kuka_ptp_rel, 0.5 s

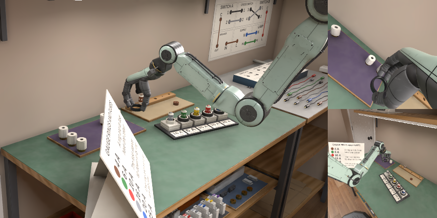R joints -2 18 101 -4 -81 6, 685 31 116, 1 0 -100, 100 -7 1, 41, tips 20 24 148, 31 83 150, 8 84 149, -14 51 67. Torso joints 724. Base. Camera -130 1282 723, 45 -81 -38, -86 -51 8

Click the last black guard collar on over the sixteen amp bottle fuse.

PTP_REL {A1 10.59, A2 -9.46, A3 12.79, A4 4.26, A5 -3.16, A6 -6.63}
GRIP(26.0)
